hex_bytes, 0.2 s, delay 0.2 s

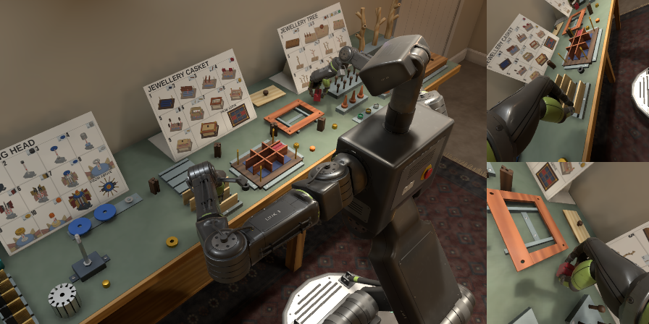R 305 1070 1624, -1 100 1, -97 -1 25, 15, tips 15 25 124, 15 65 126, 7 44 70, -10 40 62, -21 40 55. L -84 1000 951, 1 100 0, -13 1 -99, 0, tips 15 -39 124, 17 -51 125, 6 -44 68, -10 -41 61, -21 -40 55. Base. Camera 1125, -1 67 75, 100 1 0

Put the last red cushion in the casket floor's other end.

88E83961D80881483AFEF8008008008008008008018017E880180B7E97FC80B7F0800800800800800800FFF800800800800800800800800800800800800800800800800800800
